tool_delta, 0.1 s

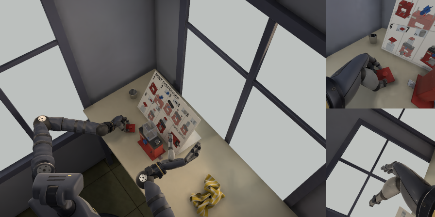R 85 1133 567, 31 -23 92, 95 0 -32, 96, tips 15 -12 123, 21 106 124, 4 106 125, -13 107 122, -28 104 102. L -217 1652 927, 57 82 1, 1 0 -100, 21, tips 15 -22 124, 15 -71 125, 6 -43 74, -10 -40 66, -21 -39 59. Base. Camera 1686, 0 84 54, 100 0 0

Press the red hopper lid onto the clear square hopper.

R500500500 L501501510500500500483t501491498i501509498m500500498r500500499l501500499 B500500500
